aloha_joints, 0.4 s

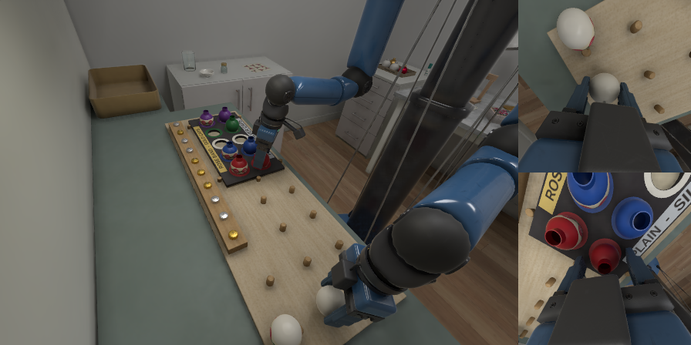R joints 8 -6 108 -6 -97 50, 408 -284 55, 7 -12 -99, -86 -51 0, 75. L joints -7 22 72 10 -84 -43, 606 118 64, 16 -19 -97, -75 -66 0, 53. Torso joints 808. Base. Camera 836 130 511, -53 -53 -66, -74 67 7
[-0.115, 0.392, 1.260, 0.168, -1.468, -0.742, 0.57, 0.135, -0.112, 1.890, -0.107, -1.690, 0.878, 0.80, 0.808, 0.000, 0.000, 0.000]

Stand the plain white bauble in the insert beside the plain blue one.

[-0.048, 0.405, 1.398, 0.366, -1.645, -0.746, 0.50, 0.269, -0.097, 1.999, 0.100, -1.804, 0.800, 0.80, 0.808, 0.000, 0.000, 0.000]
